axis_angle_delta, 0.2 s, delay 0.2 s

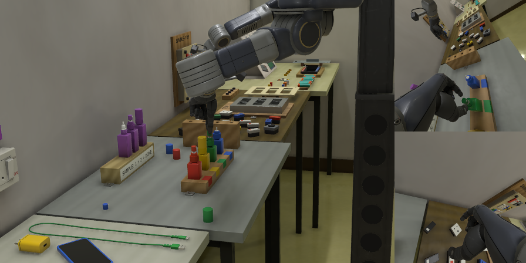R 539 -371 171, 0 0 -100, 88 -48 0, 47, tips 15 4 124, 15 89 125, 6 43 74, -10 40 66, -22 39 60. L 370 41 138, -1 0 -100, -44 90 0, 11, tips 15 -29 124, 15 -65 126, 6 -44 71, -10 -39 65, -21 -39 59. Base. Camera -116 1641 576, 30 -92 -26, -95 -30 -4

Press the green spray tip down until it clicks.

right position: 0.0 0.0 0.0; gripper: 4.7; thumb: 0.0 0.1 0.0; index: 0.0 0.0 0.0; middle: 0.0 0.0 0.0; ring: 0.0 0.0 0.0; little: 0.0 0.0 0.0
left position: 0.0 0.0 0.9; rotation: -0.05 0.04 -1.00 0.5; thumb: 0.0 0.0 0.0; index: -0.1 0.0 0.0; middle: 0.0 0.1 0.3; ring: 0.0 0.0 0.1; little: 0.1 0.0 0.0
base: 0.0 0.0 0.0
